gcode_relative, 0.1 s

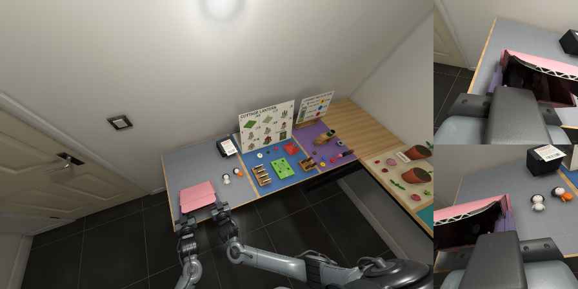R 394 -76 108, 89 -1 -46, -3 -100 -3, 3. L 396 103 107, 89 0 -46, 1 -100 3, 18. Base. Camera 224 -24 950, 49 -18 -85, -35 -94 0

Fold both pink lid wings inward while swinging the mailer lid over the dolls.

T1 G91 G1 X0.0 Y0.0 Z0.0 A0.0 B0.0 C0.0 S6.4
T2 G91 G1 X-7.5 Y1.2 Z5.6 A0.1 B0.2 C-0.2 S18.0
